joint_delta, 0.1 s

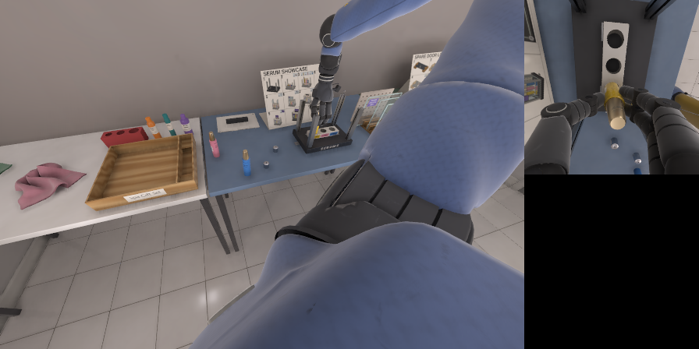R joints 4 124 -33 106 -56 27 -47, 440 -811 120, -5 3 -100, -86 51 6, 20, tips 0 -21 176, 15 21 178, -15 21 177. Torso joints 640. Base. Head -47 48. Camera 107 -67 593, 45 -48 -75, -73 -69 0

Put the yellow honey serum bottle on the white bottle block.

R500497498501502496501485t500520492i500485494m500484494 B500500500
